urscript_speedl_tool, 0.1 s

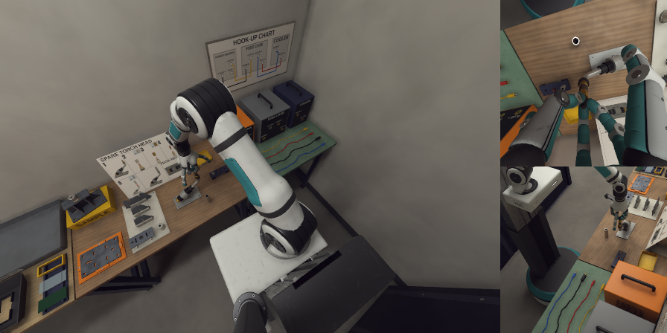R -304 766 496, 0 100 0, -82 0 57, 5, tips 0 -9 146, 89 -29 145, 7 8 146, -7 9 146, -90 -29 145. Base. Camera 1006, 0 83 56, 100 0 0

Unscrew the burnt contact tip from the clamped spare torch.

speedl(in_tool([0.000, 0.000, 0.000, -0.03, 0.07, -1.99]), a=5)
rq_move(255)
set_thumb([0.000, 0.000, 0.000])
set_index([0.000, 0.000, 0.000])
set_middle([0.000, 0.000, 0.000])
set_ring([0.000, 0.000, 0.000])
set_little([0.000, 0.000, 0.000])
set_base([0.000, 0.000, 0.00])
